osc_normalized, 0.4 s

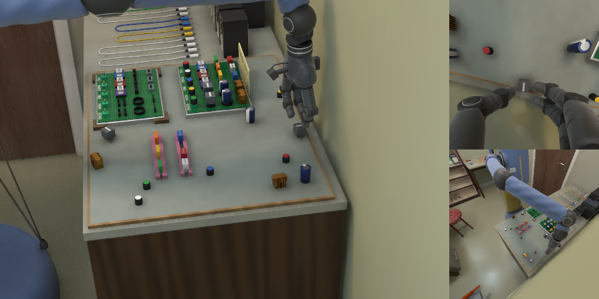R 1044 -154 73, 4 1 -100, -33 94 -1, 31, tips 0 -27 176, 15 26 178, -15 26 178. Base. Camera 878 -1715 1112, -1 81 -59, 100 0 -3

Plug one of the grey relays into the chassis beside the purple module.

[-0.010, -0.008, -0.102, 0.003, -0.008, -0.036, 0.50, 0.000, -0.028, 0.001, 0.000, 0.018, 0.000, 0.000, 0.024, 0.000, 0.000, 0.000, 0.000]
